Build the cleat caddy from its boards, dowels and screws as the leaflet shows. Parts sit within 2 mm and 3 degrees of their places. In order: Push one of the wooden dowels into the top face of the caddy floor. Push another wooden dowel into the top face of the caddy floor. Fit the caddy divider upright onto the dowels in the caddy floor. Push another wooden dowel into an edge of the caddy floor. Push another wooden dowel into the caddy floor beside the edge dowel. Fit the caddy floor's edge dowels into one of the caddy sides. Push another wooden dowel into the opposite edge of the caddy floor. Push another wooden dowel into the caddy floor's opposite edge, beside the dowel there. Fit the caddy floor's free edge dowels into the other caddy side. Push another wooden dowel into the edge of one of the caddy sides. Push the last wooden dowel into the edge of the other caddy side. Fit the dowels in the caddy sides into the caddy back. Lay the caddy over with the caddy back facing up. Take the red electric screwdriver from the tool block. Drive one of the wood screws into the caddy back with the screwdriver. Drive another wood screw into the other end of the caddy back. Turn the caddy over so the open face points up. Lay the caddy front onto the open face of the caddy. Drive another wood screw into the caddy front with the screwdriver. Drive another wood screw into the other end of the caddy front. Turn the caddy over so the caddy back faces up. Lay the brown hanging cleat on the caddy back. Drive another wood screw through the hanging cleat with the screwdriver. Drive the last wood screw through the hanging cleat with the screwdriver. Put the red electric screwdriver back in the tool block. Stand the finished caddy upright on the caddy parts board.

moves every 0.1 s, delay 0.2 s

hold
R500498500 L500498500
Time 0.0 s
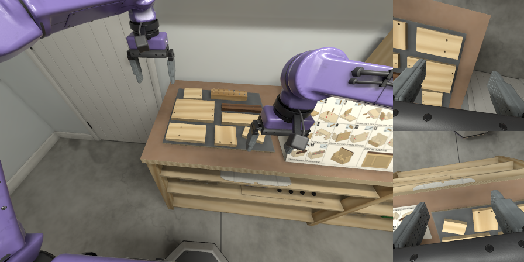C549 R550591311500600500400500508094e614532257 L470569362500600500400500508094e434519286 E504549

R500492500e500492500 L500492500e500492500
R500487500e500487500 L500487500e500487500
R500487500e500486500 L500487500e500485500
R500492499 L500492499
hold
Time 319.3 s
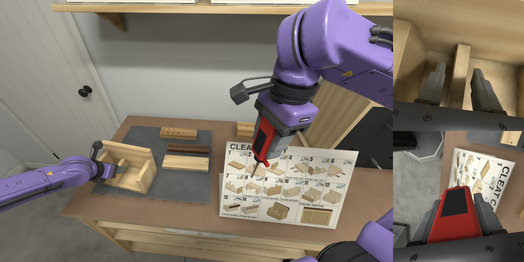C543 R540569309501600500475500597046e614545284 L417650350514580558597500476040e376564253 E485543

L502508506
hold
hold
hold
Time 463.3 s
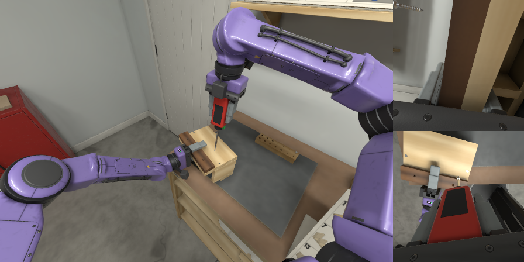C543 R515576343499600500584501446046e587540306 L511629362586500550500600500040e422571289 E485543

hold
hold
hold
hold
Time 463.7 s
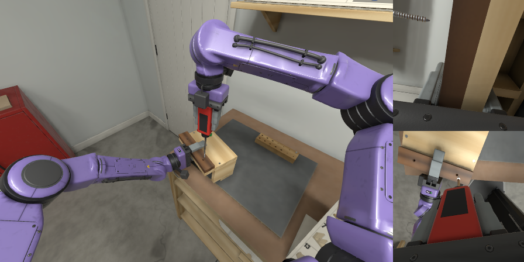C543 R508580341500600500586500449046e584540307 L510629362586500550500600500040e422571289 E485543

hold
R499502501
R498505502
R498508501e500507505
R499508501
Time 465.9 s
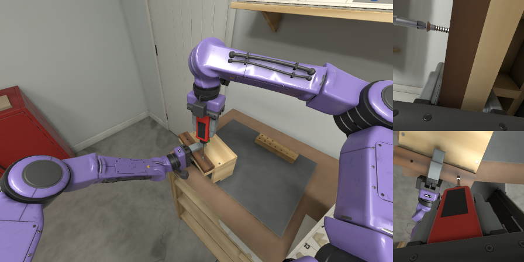C543 R507588342500600500586500449046e584545310 L510629362586500550500600500040e422572289 E485543

R500504500
R500503500
hold
hold
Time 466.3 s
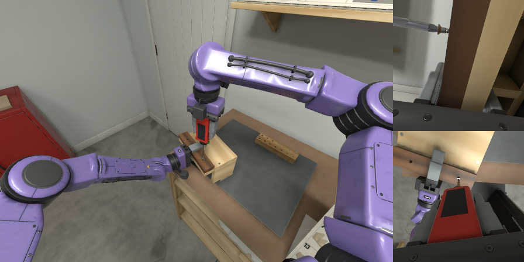C543 R507589342500600500586500449046e584545310 L510629362586500550500600500040e422572289 E485543

R501502500
hold
hold
hold
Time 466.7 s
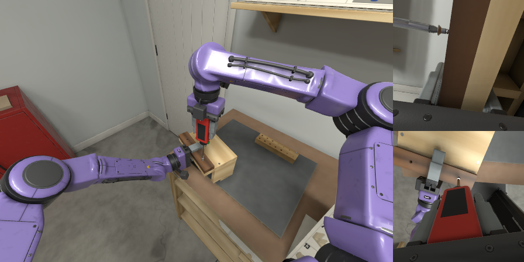C543 R507589342500600500586501449046e585545310 L510629362586499550501600500040e422572289 E485543

R500503500
R500506500
R500509500
R500510500
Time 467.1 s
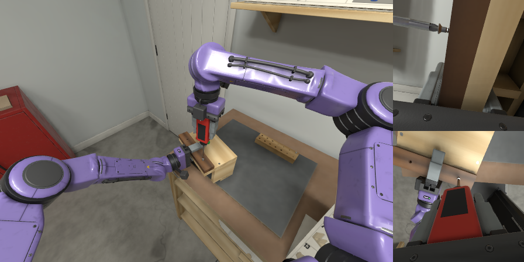C543 R507589342500600500586500450046e585545310 L510629362587499550501600500040e422572289 E485543

R501511501
R501512501
hold
R502512501
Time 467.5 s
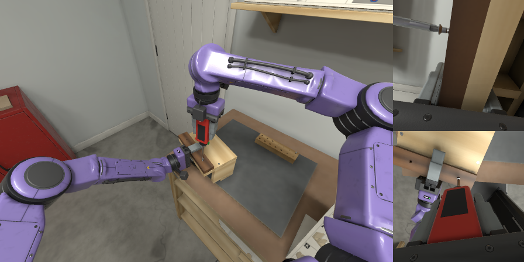C543 R507590342499600500586501450046e585546311 L510629362587498550502600501040e422573289 E485543

R502512502
R502512502500500500500
R502513502
hold
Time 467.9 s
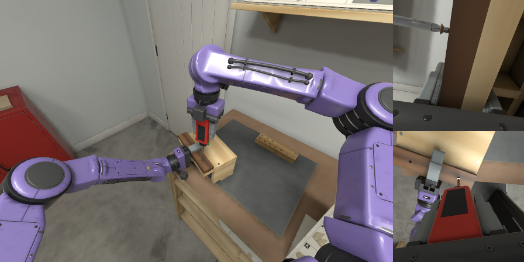C543 R507590342499600500587501450046e585546311 L510629362587497550502600501040e422573289 E485543

hold
hold
R502512502
R502513502
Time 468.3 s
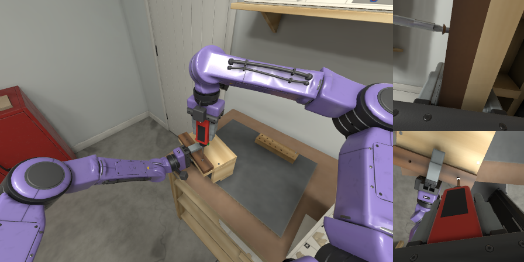C543 R507591342499600500587501450046e585546311 L510629362587497550502600501040e422573289 E485543

hold
hold
hold
R502513502
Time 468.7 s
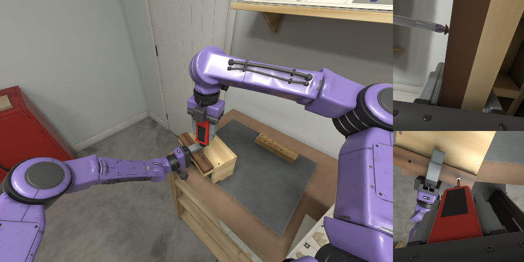C543 R507591342499600500587501450046e585546311 L510629362587497550502600501040e422573289 E485543

hold
hold
R502513502
hold
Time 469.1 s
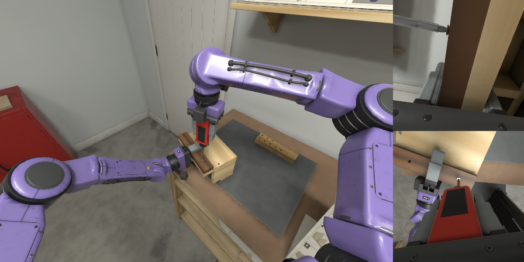C543 R507591342499600500587501451046e585547311 L510629362587497550502600501040e422573289 E485543

hold
R502513502
hold
hold
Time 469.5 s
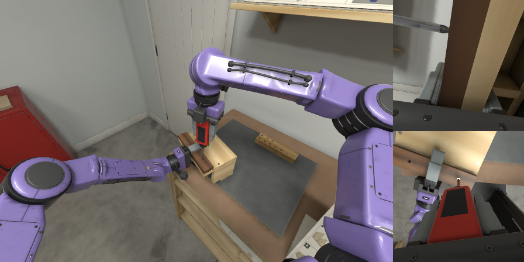C543 R507592342499600500587501451046e585547311 L510629362587497550502600501040e422573289 E485543

R502513502
hold
hold
R502513502
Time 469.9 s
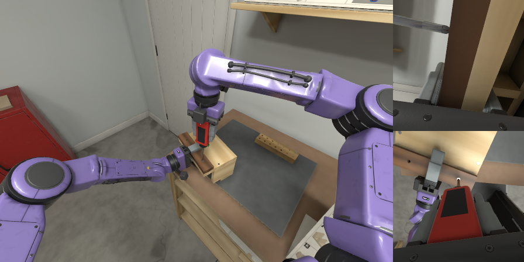C543 R507592342499600500587501451046e586547311 L510629362587497550503600501040e422573289 E485543

hold
hold
hold
R502498502
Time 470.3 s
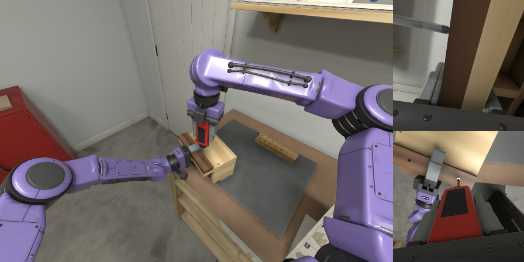C543 R507592342499600500588501452046e586547311 L510629362587497549503600502040e422574289 E485543

R505484503500504499500
R518471506500508499500
R534463509500512500500
R553469514500520500500e532495480
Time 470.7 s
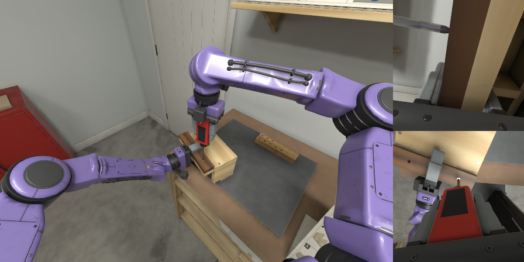C543 R508589342500600499586500448046e585545309 L511629362587500550500600500040e422571288 E485543

R567481518500526500500e540504478 L499499499
R577494522500531500500e544512477
R581502522500532500500
R581506522500532499500
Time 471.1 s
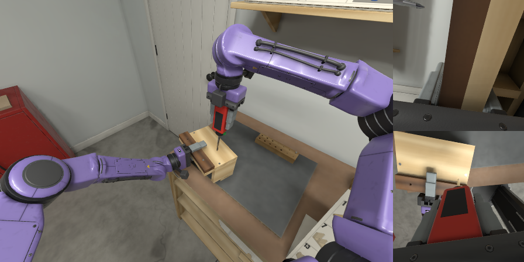C543 R527581347499600500570501429046e596544302 L511629362587500550500600500040e422571288 E485543

R581509521500531499500
R581512522500531499500
R581515521500530499500e530525481
R581518521500529499500
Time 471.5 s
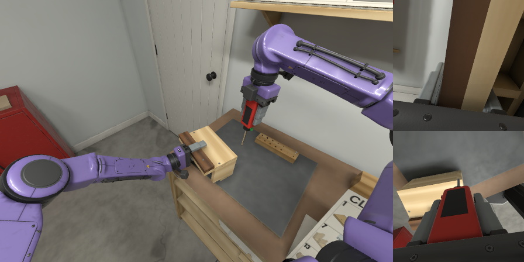C543 R556585355499600500538500408046e608550295 L510629362587500550500600500040e422571288 E485543

R580519521500529499500
R579521521500529500500
R579523521500529499500
R578525520500530499500
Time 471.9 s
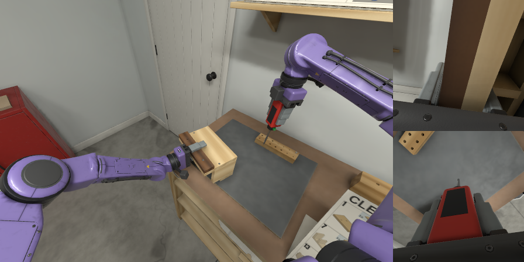C543 R578591361499600500511500401046e616558289 L510629362587500550500600500040e421571288 E485543

R578528520500530499500
R576530520500531499500
R574532519500530499500
R567533517501528499500
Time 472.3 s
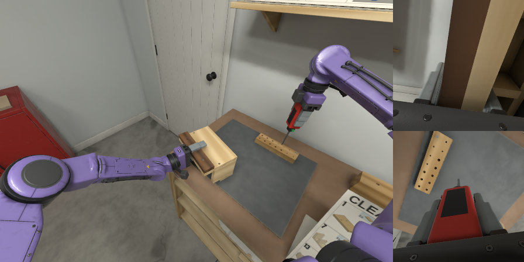C543 R602600368499600499479499402046e618562287 L510629362587500550500600500040e421571288 E485543

R558533514501524499500e498511507
R543531510501517499500e498511506
R529527507e498510504
R515518504e499506502
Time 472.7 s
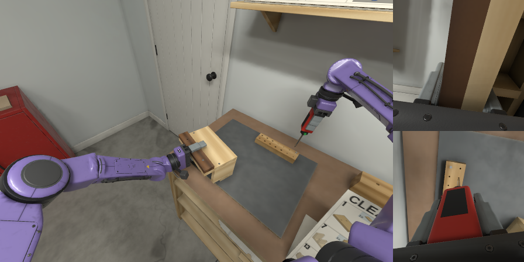C543 R621611373499600499453499412046e618565290 L510629362587500550500600500040e421571288 E485543

Re499502501
hold
hold
R500498499
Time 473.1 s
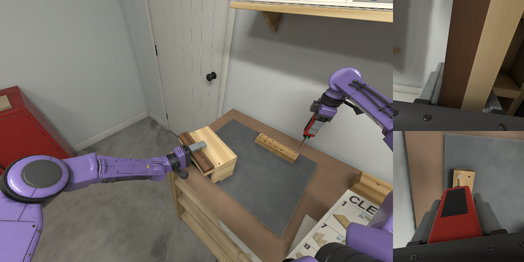C543 R625615374500600500450500413046e617566290 L510629362587500550500600500040e421571288 E485543

R500498499
hold
R500500498
R500503497
R500506497 L500500500
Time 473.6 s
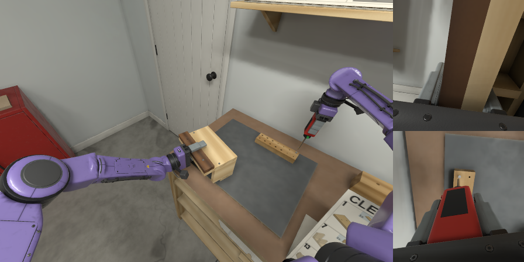C543 R626615374500600500450500413046e618566290 L510629362587500550500600500040e421571288 E485543

R500507498
R500507499
R499507500
R499506500
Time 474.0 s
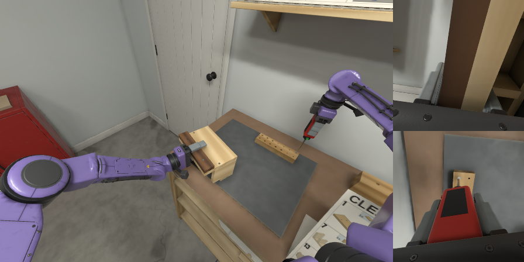C543 R626618374500600500450500413046e618567290 L510629362587500550500600500040e422571289 E485543

R499505500
R500503499
hold
R501503499
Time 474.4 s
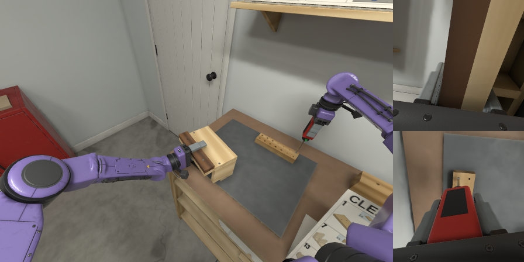C543 R626619374500600500450500413046e618568290 L511629362587500550500600500040e422571289 E485543

hold
hold
R500501500
hold
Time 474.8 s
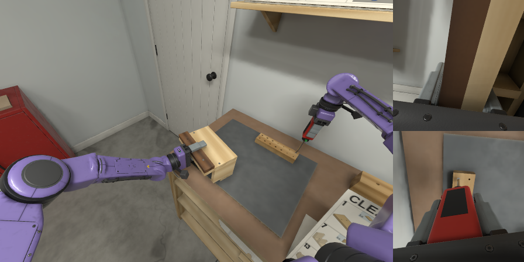C543 R626619374500600500450500413046e618568290 L510629362587500550500600500040e422571289 E485543

R500498500
R500493500
R500485500
R500475500
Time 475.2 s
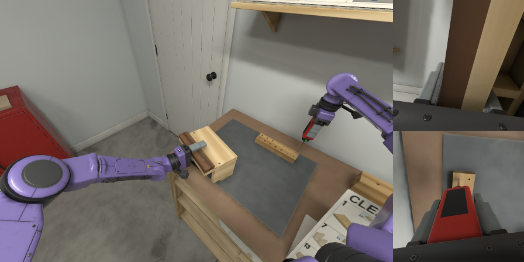C543 R626619373500600500450500413046e618568290 L510629362587500550500600500040e422571289 E485543

R499470500
R499470500
R499476500
R500485500
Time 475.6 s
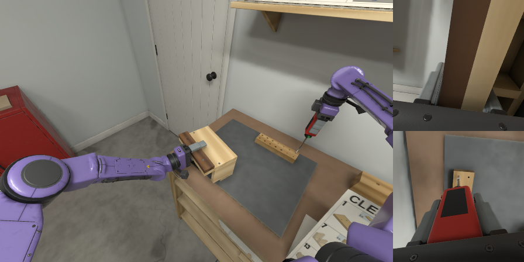C543 R626612373500600500450500413046e618565290 L510629362587500550500600500040e422571289 E485543

hold
hold
hold
hold
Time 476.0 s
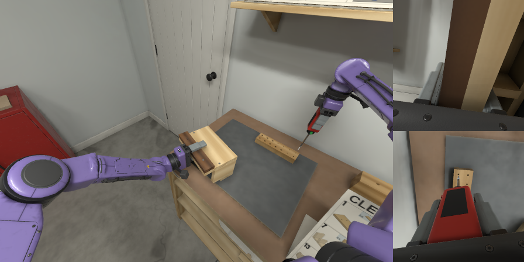C543 R626608374500600500450500413046e617564291 L510629362586500550500600500040e422571289 E485543

hold
R492490496
R482480492500499500500
R465470486500498500500
R450465482500496500500
R438464480500495500500
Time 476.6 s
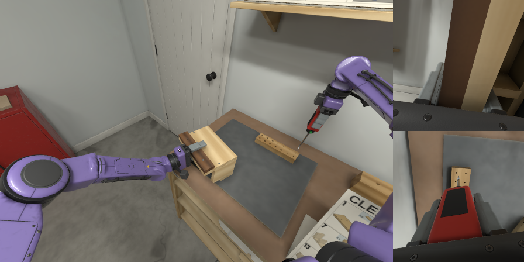C543 R619602371500600500451500413046e618563289 L510629362587500550500600500040e421571289 E485543

R432464480499494500500
R427466482499493500500e495486501
R425468483499492500500e491483506
R423470485499492500500
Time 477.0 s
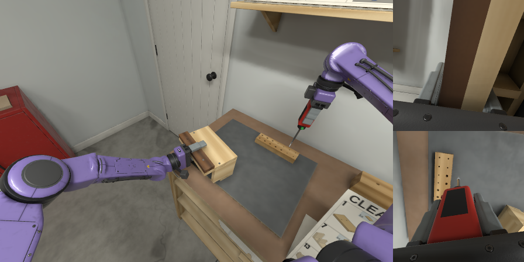C543 R601593366500600501456501410046e619560287 L510629362587500550500600500040e422571289 E485543

R422471486499492500500
R421473488500492500500
R421475489500492501500
R420477491500492501500e468471519
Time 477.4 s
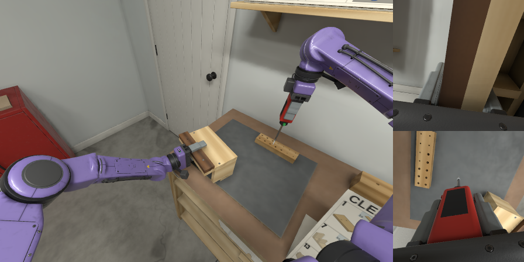C543 R574583362501600500465500406046e614553290 L510629362586500550500600500040e422572289 E485543

R419478493500492501500
R418480495500492501500
R418482496500492501500
R417484497500492500500e448476522
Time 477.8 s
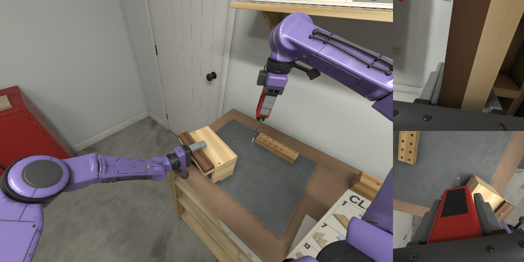C543 R552577360500600500472500404046e603543296 L510629362586500550500600500040e422571289 E485543

R417486499500491500500e444481522
R417488502500490501500e439485522
R417491504500490501500e434490521
R417496508500489501500
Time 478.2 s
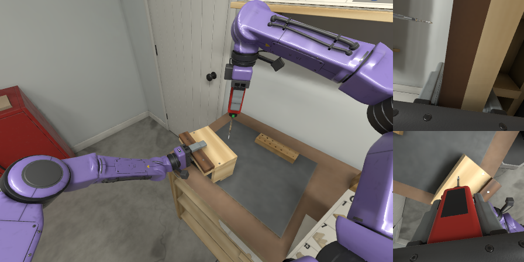C543 R527572360501600500481500402046e586536303 L510629362586500550500600500040e422571289 E485543

R420502512500489501500
R429510518501489501500
R441516521501490501500
R460521520
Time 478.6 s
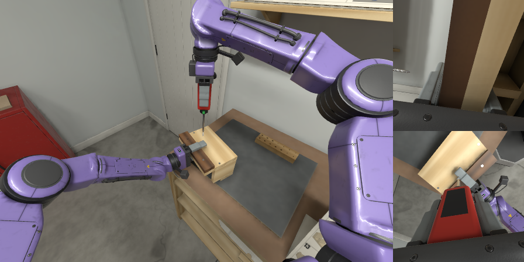C543 R500573364500600499494499400046e563536309 L511629362586500550500600500040e422571289 E485543

R477522516501496501500
R490517510
hold
R499503502
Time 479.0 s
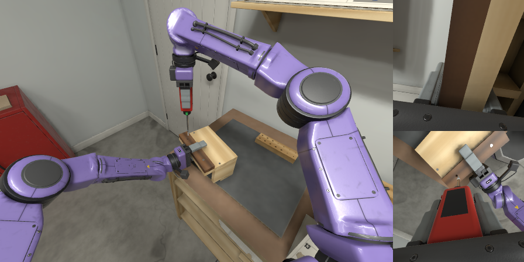C543 R492579369500600500499500400046e552540312 L511629362586500550500600500040e422571289 E485543

hold
hold
hold
hold
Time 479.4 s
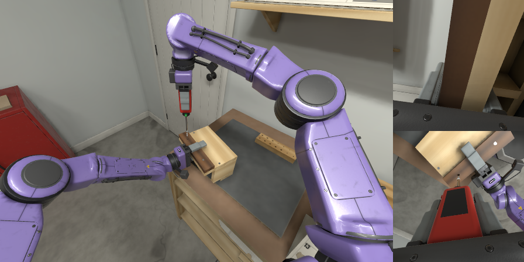C543 R491580370499600500499500400046e552541313 L511629362586500550500600500040e422571289 E485543

hold
R500502500
R499505500
R500507500
R500507500
R501507500500500499500
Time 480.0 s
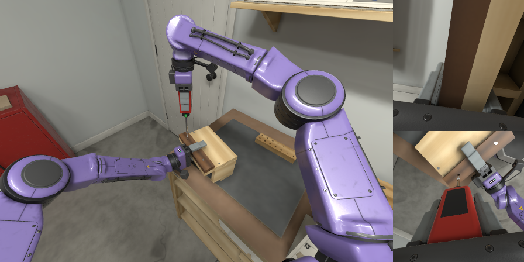C543 R491581370499600500499500400046e552541313 L510629362586500550500600500040e422571289 E485543

R500507500e501506504
R500507500e502506504
R499506500e503505503
R500504500e502502501
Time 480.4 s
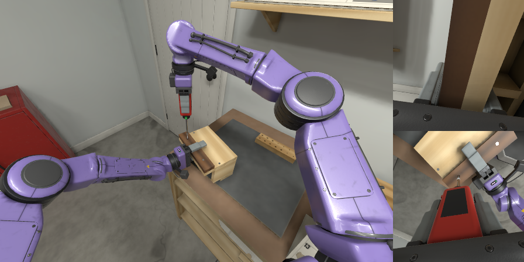C543 R491584370500600500499500400046e552543314 L510629362586500550500600500040e422571289 E485543

R500502499
hold
hold
hold
